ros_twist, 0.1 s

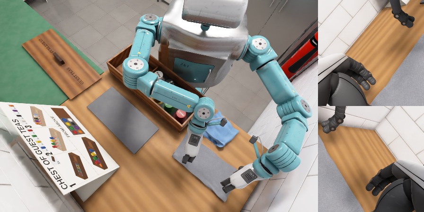R 590 60 100, 0 0 -100, 99 -11 0, 46, tips 15 16 124, 21 77 126, 4 78 125. L 655 233 102, 1 1 -100, -77 64 0, 46, tips 15 -16 124, 21 -77 125, 4 -77 125. Base. Camera 775 -49 844, -43 -8 -90, -25 97 3

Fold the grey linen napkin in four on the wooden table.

right_twist: {linear: {x: 0.009, y: -0.006, z: 0.001}, angular: {x: 0.00, y: -0.01, z: 0.09}}
right_gripper: {position: 0.046}
right_thumb: {thumb_x: 0.000, thumb_y: 0.000, thumb_z: 0.000}
right_index: {index_x: 0.000, index_y: 0.000, index_z: 0.000}
right_middle: {middle_x: 0.000, middle_y: 0.000, middle_z: 0.000}
left_twist: {linear: {x: -0.011, y: -0.005, z: 0.000}, angular: {x: -0.04, y: 0.00, z: -0.09}}
left_gripper: {position: 0.046}
left_thumb: {thumb_x: 0.000, thumb_y: 0.000, thumb_z: 0.000}
left_index: {index_x: 0.000, index_y: 0.000, index_z: 0.000}
left_middle: {middle_x: 0.000, middle_y: 0.000, middle_z: 0.000}
cmd_vel: {linear: {x: 0.000, y: 0.000}, angular: {z: 0.00}}
